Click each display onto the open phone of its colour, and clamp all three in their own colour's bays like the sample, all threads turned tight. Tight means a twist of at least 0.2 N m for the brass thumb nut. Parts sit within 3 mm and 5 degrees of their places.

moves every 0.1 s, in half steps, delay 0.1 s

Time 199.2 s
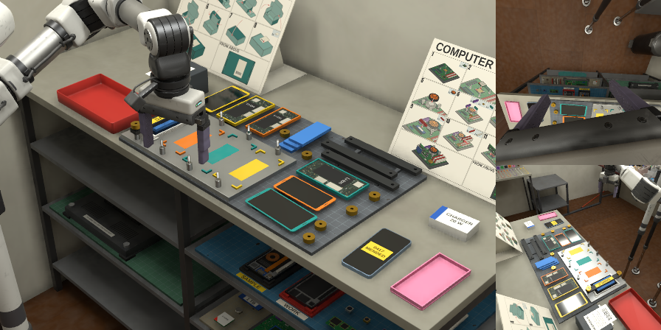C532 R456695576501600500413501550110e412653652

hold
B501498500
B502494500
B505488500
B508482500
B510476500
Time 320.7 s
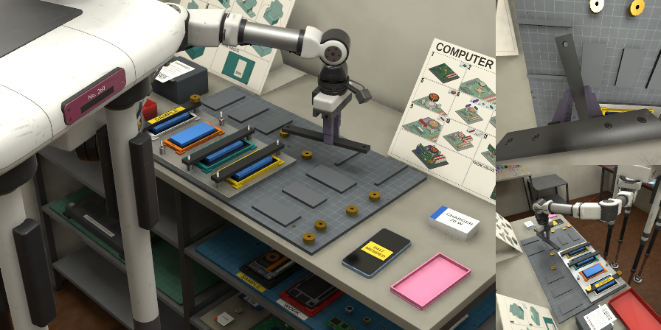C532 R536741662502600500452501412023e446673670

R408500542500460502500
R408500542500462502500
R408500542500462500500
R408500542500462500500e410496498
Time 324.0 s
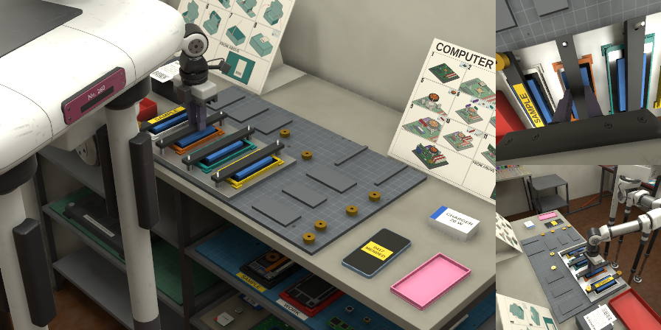C532 R459752697501600502569501427023e379671660

R500502500
hold
hold
R500502500500500500510
R500502500500500500508
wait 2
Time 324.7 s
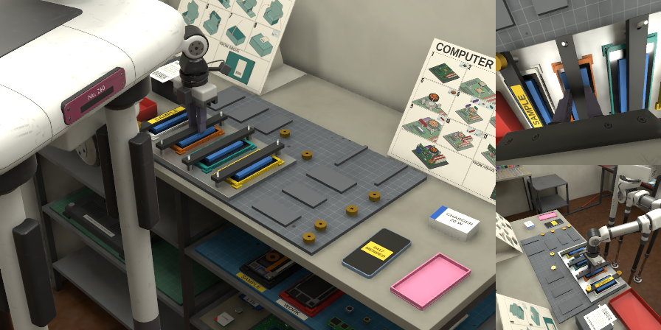C532 R459752697500600502569501427023e379671660

hold
hold
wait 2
R500486500
R502472500500500500503
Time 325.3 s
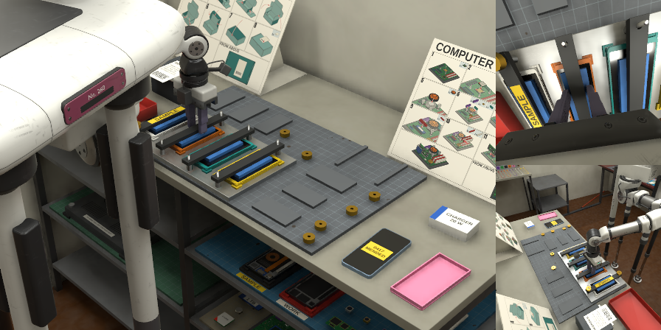C532 R459753697500600502569501427031e379671660

R518456500500498500500
R541452501500496500500
R573466505500494500500
R597486506500494500500
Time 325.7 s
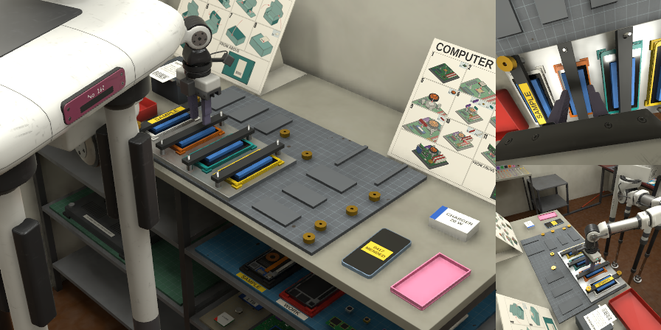C532 R464744697500600502570501429034e385667662

R612498505500492500500
R614500504500492500500
R614500504500492500500
R612500505500492500500
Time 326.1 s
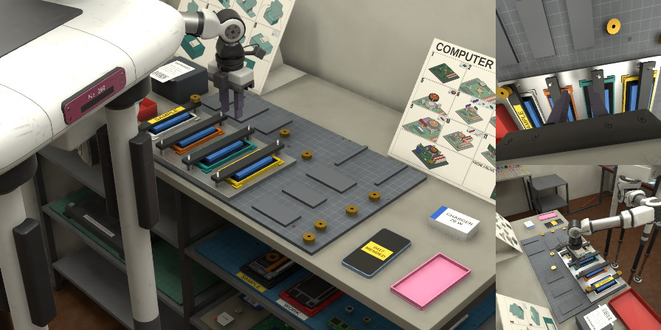C532 R483743698500600502573501432034e400668668

R605500506500492498500
R597504506500494498500
R579516504500494498500
R561530502
